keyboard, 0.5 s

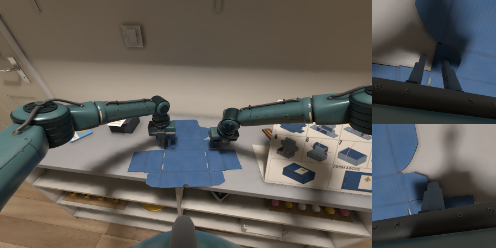R 150 472 452, -3 94 35, 100 1 7, 0. L -100 470 450, -1 100 3, 100 1 2, 33. Base. Camera 489, 0 62 79, 100 0 0

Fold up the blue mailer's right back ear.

R> a12 r15 s1 e3 j16
